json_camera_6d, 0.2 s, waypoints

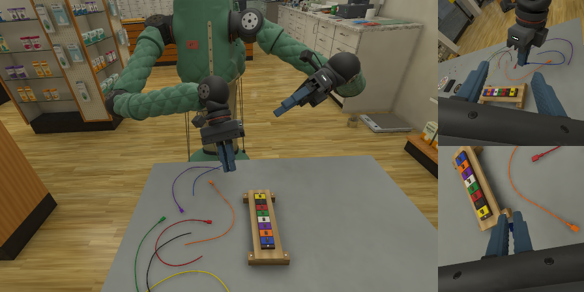R 28 58 625, 21 98 1, -88 18 43, 8. L 169 -101 609, -83 54 -13, -5 16 99, 60. Camera 1300, -7 -83 -56
{"right": {"position": [0.028, 0.058, 0.625], "rotation": [-0.422, 0.099, -0.901, -0.882, 0.183, 0.433], "gripper": 0.008}, "left": {"position": [0.169, -0.101, 0.609], "rotation": [-0.557, -0.823, 0.110, -0.048, 0.165, 0.985], "gripper": 0.060}}

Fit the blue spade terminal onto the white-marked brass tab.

{"right": {"position": [0.033, 0.042, 0.620], "rotation": [-0.525, 0.174, -0.833, -0.804, 0.221, 0.553], "gripper": 0.000}, "left": {"position": [0.169, -0.101, 0.609], "rotation": [-0.557, -0.823, 0.111, -0.048, 0.165, 0.985], "gripper": 0.060}}
